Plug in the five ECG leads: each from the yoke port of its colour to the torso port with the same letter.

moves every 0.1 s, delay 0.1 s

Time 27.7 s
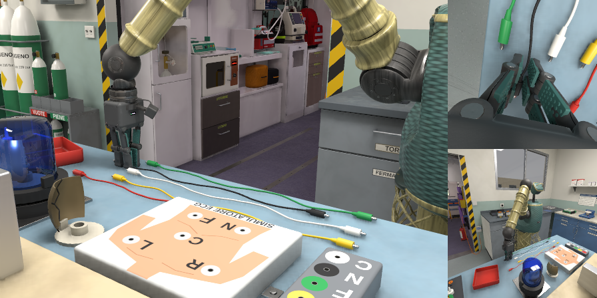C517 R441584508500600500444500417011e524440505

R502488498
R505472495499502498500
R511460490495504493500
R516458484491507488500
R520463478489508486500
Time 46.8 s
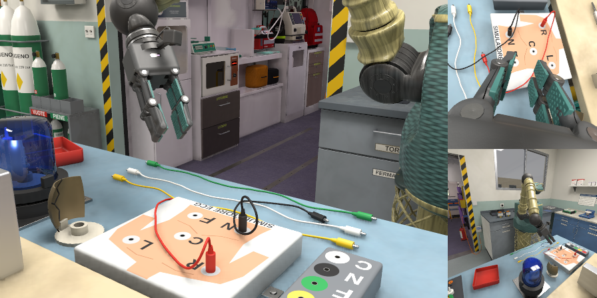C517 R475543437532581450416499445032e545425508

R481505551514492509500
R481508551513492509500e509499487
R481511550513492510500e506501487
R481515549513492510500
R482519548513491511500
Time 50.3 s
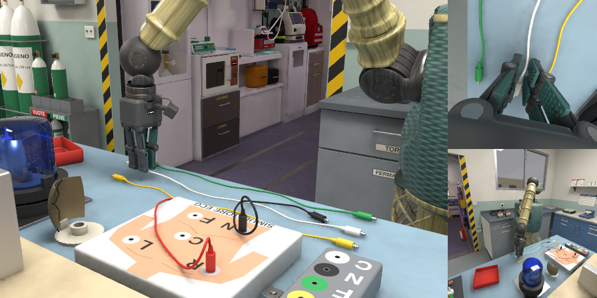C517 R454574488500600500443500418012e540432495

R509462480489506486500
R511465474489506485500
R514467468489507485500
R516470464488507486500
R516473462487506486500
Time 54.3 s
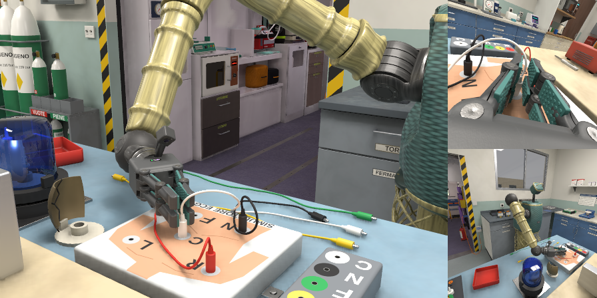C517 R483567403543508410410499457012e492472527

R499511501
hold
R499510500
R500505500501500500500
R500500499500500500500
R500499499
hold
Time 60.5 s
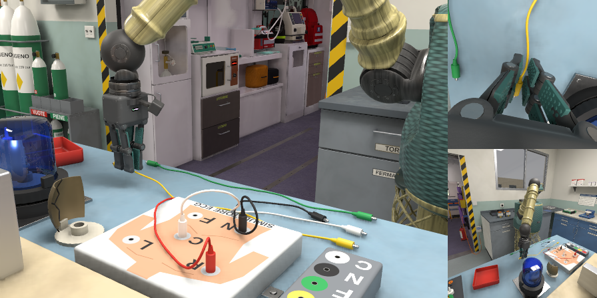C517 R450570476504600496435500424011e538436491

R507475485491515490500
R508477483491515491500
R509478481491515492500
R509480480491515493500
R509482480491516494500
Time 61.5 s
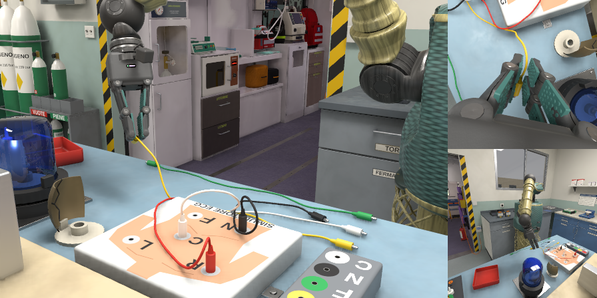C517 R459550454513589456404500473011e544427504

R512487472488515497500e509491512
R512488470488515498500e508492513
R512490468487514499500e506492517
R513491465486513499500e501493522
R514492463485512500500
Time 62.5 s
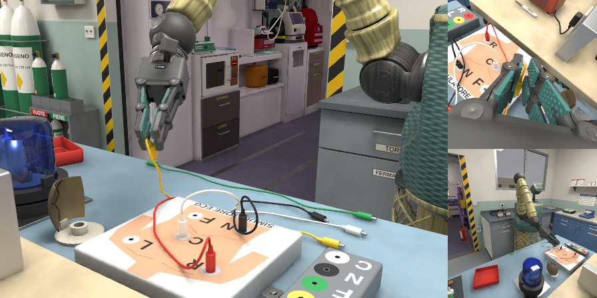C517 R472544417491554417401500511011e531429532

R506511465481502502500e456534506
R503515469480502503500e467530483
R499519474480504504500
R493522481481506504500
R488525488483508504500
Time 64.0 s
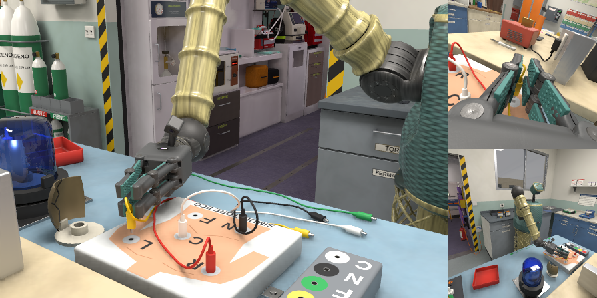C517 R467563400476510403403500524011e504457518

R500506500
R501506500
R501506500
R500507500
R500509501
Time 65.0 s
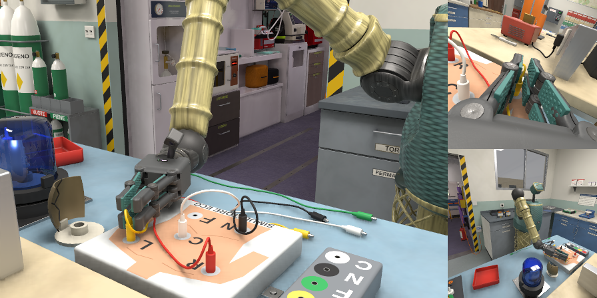C517 R467567400476508403403499524011e502460516

hold
hold
hold
R500504501501500500500
R500499500500500500500e503496498
R500498500e503496498
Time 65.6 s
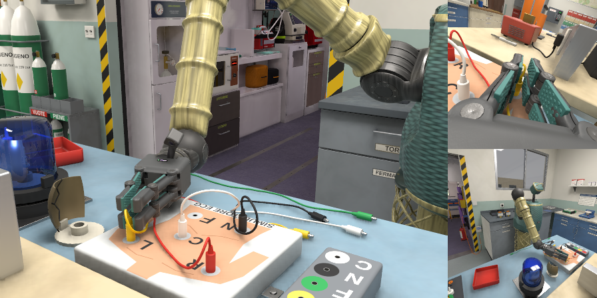C517 R467567400476508403403499524011e502460516

Re501498499
R501498500500500501500
hold
R500498500500500501511
hold
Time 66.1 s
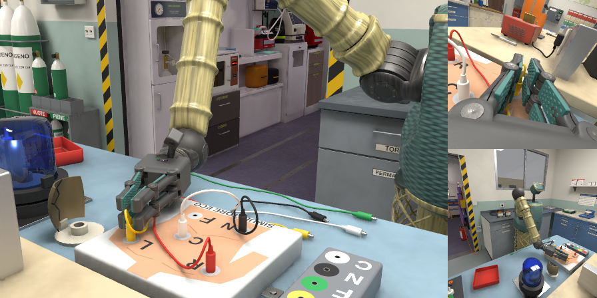C517 R467567400476509403403499524014e503459515

hold
R501500500
R501498501
R503489507501500499500
R504479514503498498500
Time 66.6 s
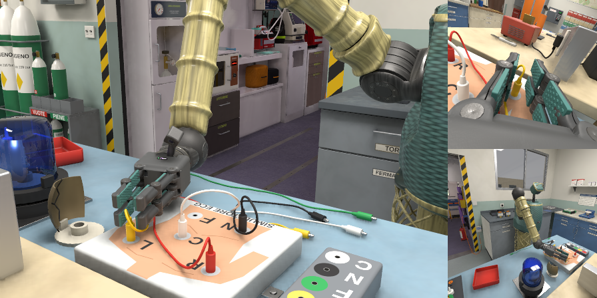C517 R467565402476509403403499524022e504457517

R505474520505492498500
R505474524506486499500
R503475529507483499500e510482544
R502476536509483499510e517478537
R503476543511485500500e526472527
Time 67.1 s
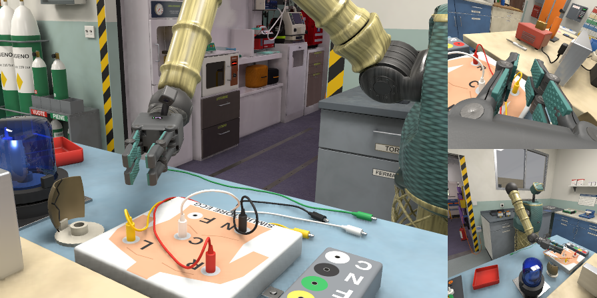C517 R469552416498521402400500502024e510446538

R502477548512487501500e532468516
R500481551513489501500e536467506
R499486552514490501500e536469498
R498490553515490502500e533473492
R497493553516490503500e530478488
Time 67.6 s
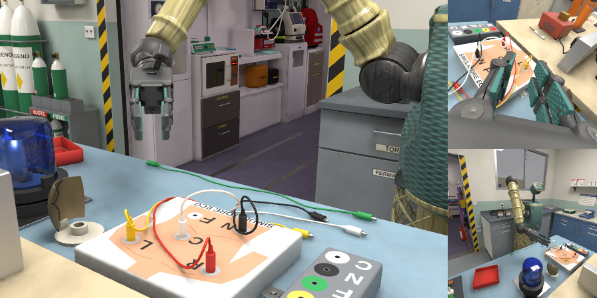C517 R468542446517546413402499480032e527430542

R497498552516490503500e524484485
R497501550515489503500e518488482
R497503546515487504500
R498506542514487505500
R498508537514487505500
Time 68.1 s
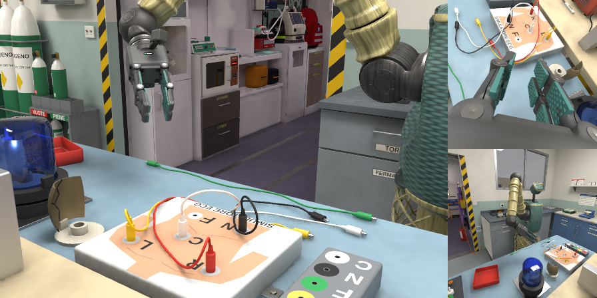C517 R466543469528566430407499463032e536424535

R498509535513486506500
R497510532513485506500
R497511530513486507500
R497513528512486507500
R498514527512486508500
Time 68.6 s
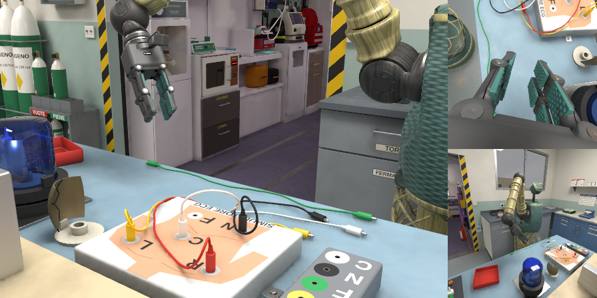C517 R465548486533582454419500441032e537425526

R497515526511486509500
R498516523511487510500
R498518521512488511500
R498519520512489511500
R498521518511490512500
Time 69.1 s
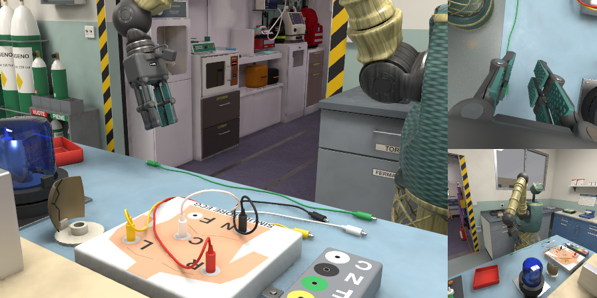C517 R463557499525595479435500424032e540425517

R498524516511491513500
R498525514511493515500
R498526510511495515500
R499526507509498511500
R499525503506499507500
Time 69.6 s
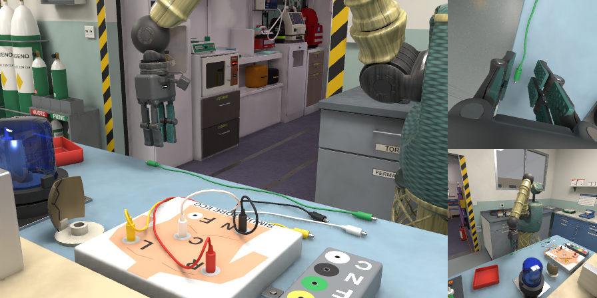C517 R462571505503600498444500417032e543427504

R500516502
R500505501501500502500
hold
hold
R500508498499499499487
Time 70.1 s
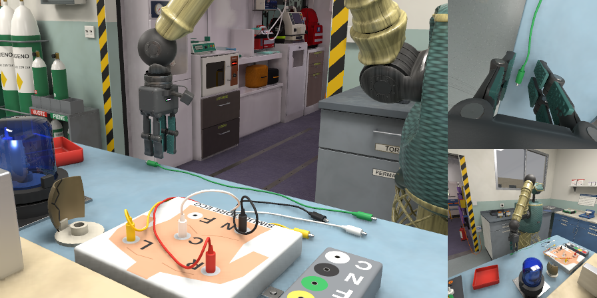C517 R462575506499600501444500417032e542428501

R500516498
R500518499
R500514499
R501510499
R501508500
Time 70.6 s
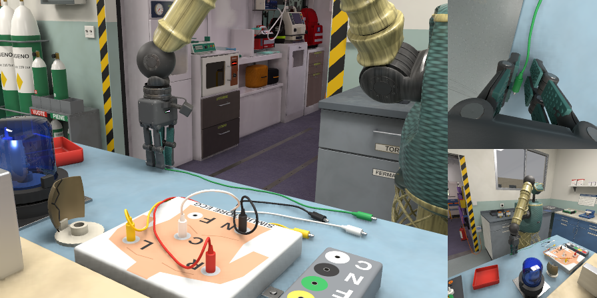C517 R461583505500600500445500417019e537432502

hold
hold
R500501500500500500481
hold
hold
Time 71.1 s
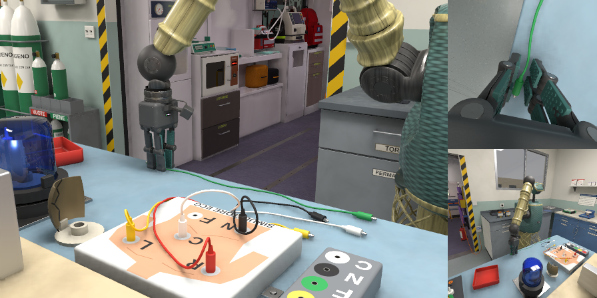C517 R461584505500600500445500417012e536432502

hold
hold
hold
R500487498
R501472496498501498500
R504461491495502493500
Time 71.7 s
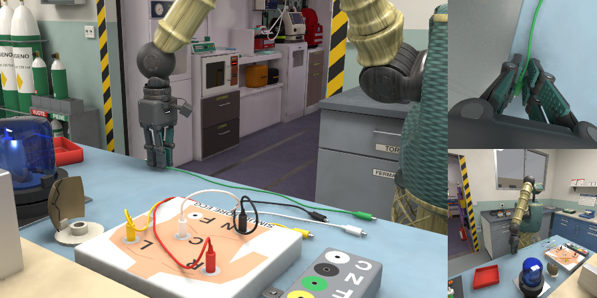C517 R462576504503600498444500417011e539430503

R506459486491503488500e508489518
R507463479489504485500e502492521
R508466473489504484500e498495523
R510468469489504484500e495497522
R511469465488504485500e493498521
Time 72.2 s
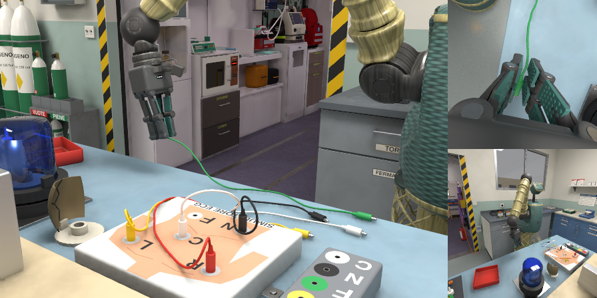C517 R465559493525595481439500421011e541425512

R512473461487504485500e491500519
R513477458487504485500e489503518
R513481456487505485500e487505517
R514483454487505486500e485506516
R514486453486504486500e483508514
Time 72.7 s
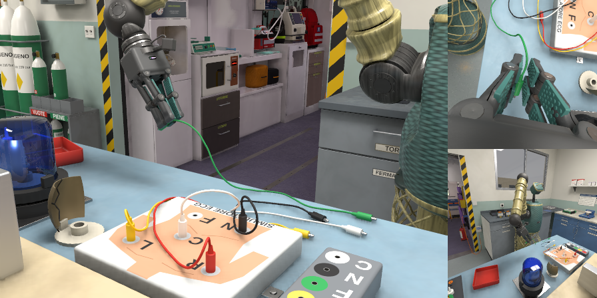C517 R473546468547577457432500427011e536426520

R514489452486504486500
R514494452486505486500
R514497453486505487500
R513500455485505487500
R513502457485505487500
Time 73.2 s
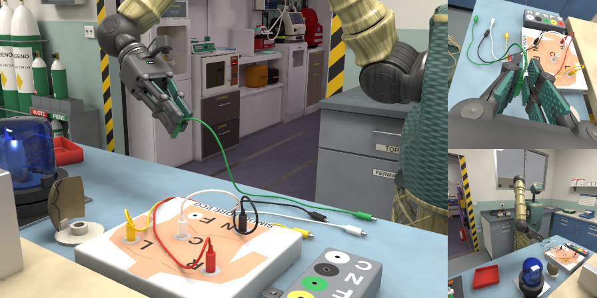C517 R480544446558554439427500431011e525434526

R512507460485505487500
R511510462485505488500e468528507
R509514466485505488500e466533506
R508517470485505488500e464537507
R507522476485505488500e462543509
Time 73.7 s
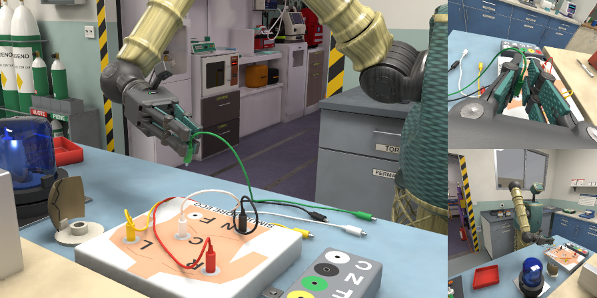C517 R485551426561518423422500438011e508449529

R505525482485505489500e464545507
R504526488488504492500e470542505
R503524493492503494500e477534502
R502515497
hold
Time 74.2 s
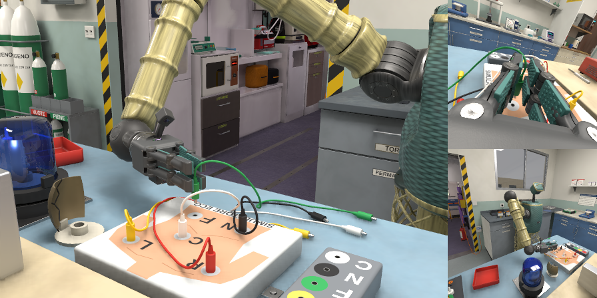C517 R487562421558499419419500442011e494468531

R501500500
hold
hold
hold
R500504498499500500500
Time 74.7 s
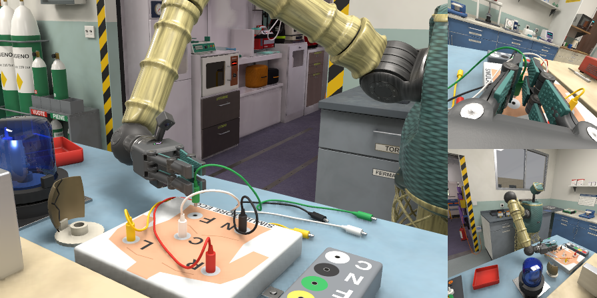C517 R487562422558499419419500442011e494468531

R499508497
R499510498
R500508499
R501505500
R501505500
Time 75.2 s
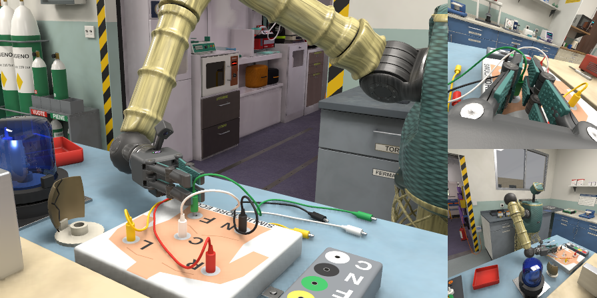C517 R486566421558498419419500442011e492471529

R501508500
R501511500
R500512499
R500512498
R501510498
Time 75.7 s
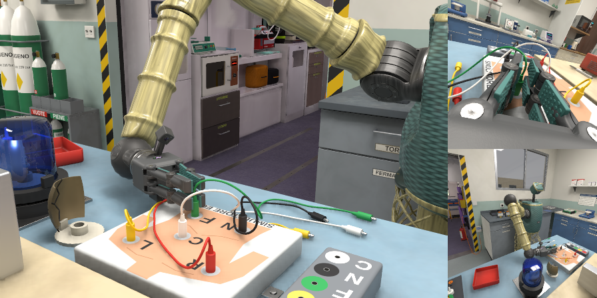C517 R486568421558497419419499442011e491474529

R501510498502500501500
hold
hold
R501504498501500500500
R500499499500500500500
R501498499
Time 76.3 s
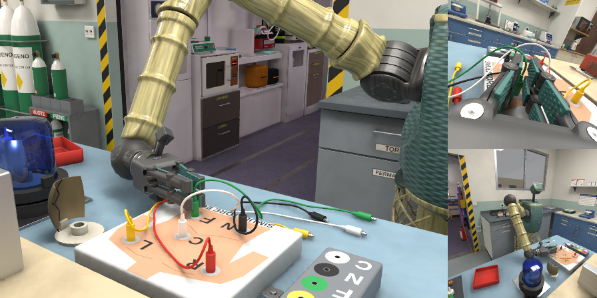C517 R486568421558497419419500442011e491474530

hold
R500498499
R500498499499500500500
R500498499499500500511
hold
hold
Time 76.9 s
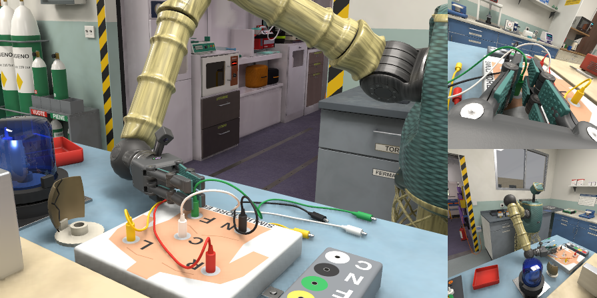C517 R486568421558496419419500442023e491474530

R501499500
R501498501501500501500
R499492504506500504500e513478497
R497484507512500508500
R497479509516500511500
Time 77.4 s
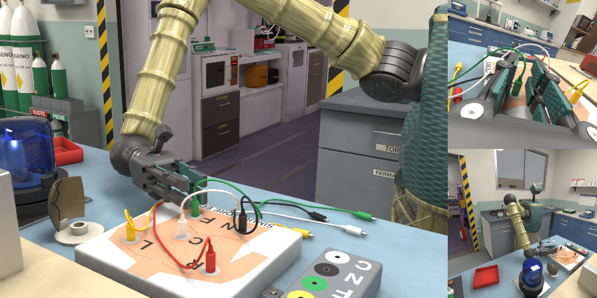C517 R485566422558503419419500442023e496466529

R498478509516499512500
R498480509516498512500
R499482508516497511510
R502483506515495511500e540463474
R505483505515494512500
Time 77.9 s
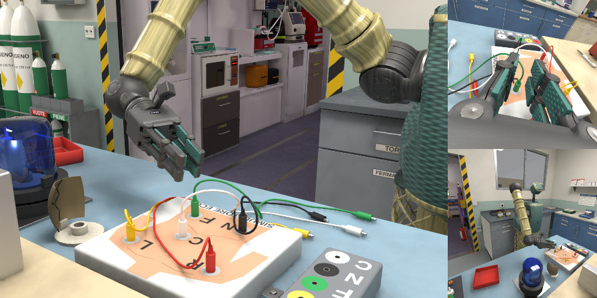C517 R484555427556538426420500439029e516443521

R506485504514492512500
R508487504513491511500
R508488504512490511500
R509489503512488512500
R511491502511487512500
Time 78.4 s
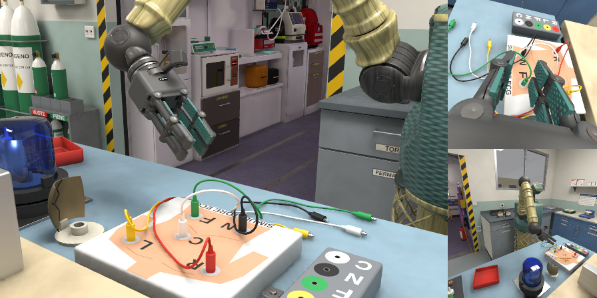C517 R487548430555565447431499428033e535431507

R512492500510487511500
R512493500508486510500
R512494500507485510500
R512496500506484510500e527495479
R512496499505484510500
